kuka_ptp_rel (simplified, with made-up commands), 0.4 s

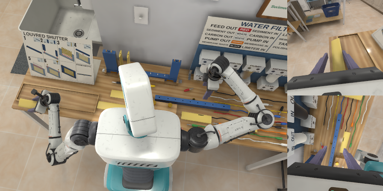R joints 86 72 -62 119 -79 111 -38, 360 -330 986, 0 0 -100, -100 4 0, 70. L joints -19 33 31 117 -5 -93 65, 286 664 803, 8 74 -67, 99 -11 0, 62. Torso joints 307. Base. Camera -210 -33 2106, 42 2 -91, 7 -100 0

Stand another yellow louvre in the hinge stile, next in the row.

R: PTP_REL {A1 0.05, A2 0.45, A3 0.17, A4 0.39, A5 0.21, A6 -0.08, A7 -0.02}
L: PTP_REL {A1 -4.52, A2 -2.07, A3 4.34, A4 3.07, A5 1.21, A6 1.53, A7 -1.28}
SET_base({forward 0.5, left 0.0, turn_left -0.13})
